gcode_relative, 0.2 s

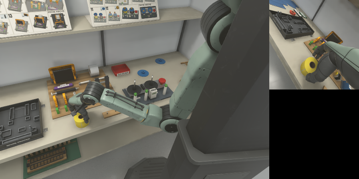R 238 480 63, 0 0 -100, 73 68 0, 78, tips 20 8 149, 31 105 150, 8 104 149, -13 49 79. Base. Camera -332 297 747, 74 -11 -67, -10 -99 6

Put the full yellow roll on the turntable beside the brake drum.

G91 G1 X0.6 Y-0.4 Z-10.9 A0.0 B0.0 C0.0 S75.5
M100 (thumb) 0.0 1.5 0.0
M100 (middle) 0.0 -2.2 1.0
